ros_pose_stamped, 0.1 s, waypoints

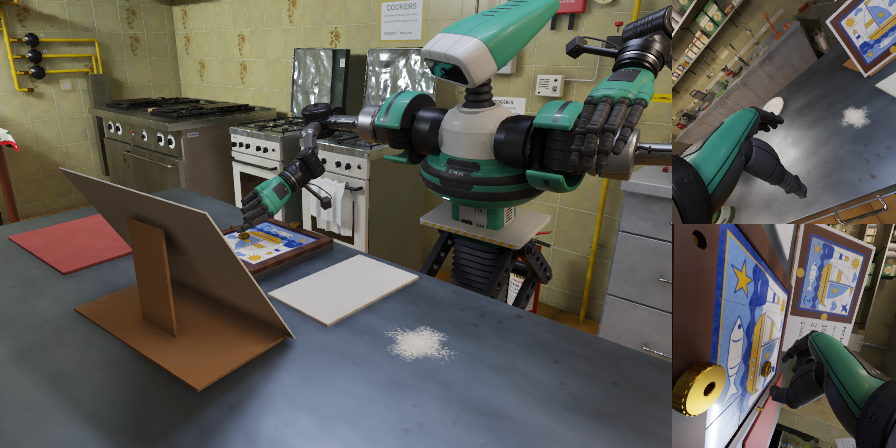R 499 -344 65, 51 -62 -59, 77 63 1, 26, tips 15 19 124, 15 75 125, 6 44 75, -10 40 66, -22 39 59. L 379 366 307, 16 0 -99, -99 0 -16, 96, tips 15 12 123, 21 -106 124, 4 -106 125, -13 -107 122, -28 -104 102. Base. Camera 1163 598 468, -68 -65 -34, -69 72 -1
right_pose: {position: {x: 0.4994, y: -0.3444, z: 0.0645}, orientation: {x: 0.385, y: 0.805, z: -0.189, w: 0.410}}
right_gripper: {position: 0.0256}
right_thumb: {thumb_x: 0.0152, thumb_y: 0.0188, thumb_z: 0.1244}
right_index: {index_x: 0.0147, index_y: 0.0751, index_z: 0.1254}
right_middle: {middle_x: 0.0063, middle_y: 0.0436, middle_z: 0.0746}
right_ring: {ring_x: -0.0098, ring_y: 0.0402, ring_z: 0.0661}
right_little: {little_x: -0.0216, little_y: 0.0390, little_z: 0.0590}
left_pose: {position: {x: 0.3790, y: 0.3658, z: 0.3071}, orientation: {x: -0.706, y: 0.703, z: -0.055, w: 0.057}}
left_gripper: {position: 0.0960}
left_thumb: {thumb_x: 0.0150, thumb_y: 0.0120, thumb_z: 0.1231}
left_index: {index_x: 0.0211, index_y: -0.1057, index_z: 0.1242}
left_middle: {middle_x: 0.0040, middle_y: -0.1062, middle_z: 0.1253}
left_ring: {ring_x: -0.0125, ring_y: -0.1069, ring_z: 0.1215}
left_little: {little_x: -0.0281, little_y: -0.1044, little_z: 0.1022}
base: {forward: 0.0000, left: 0.0000, turn_left: 0.000}

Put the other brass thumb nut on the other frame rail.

right_pose: {position: {x: 0.5001, y: -0.3447, z: 0.0508}, orientation: {x: 0.380, y: 0.809, z: -0.188, w: 0.407}}
right_gripper: {position: 0.0263}
right_thumb: {thumb_x: 0.0152, thumb_y: 0.0179, thumb_z: 0.1240}
right_index: {index_x: 0.0145, index_y: 0.0753, index_z: 0.1254}
right_middle: {middle_x: 0.0060, middle_y: 0.0437, middle_z: 0.0736}
right_ring: {ring_x: -0.0099, ring_y: 0.0403, ring_z: 0.0661}
right_little: {little_x: -0.0213, little_y: 0.0391, little_z: 0.0590}
left_pose: {position: {x: 0.3795, y: 0.3667, z: 0.3077}, orientation: {x: -0.709, y: 0.702, z: -0.051, w: 0.051}}
base: {forward: 0.0001, left: 0.0002, turn_left: 0.000}
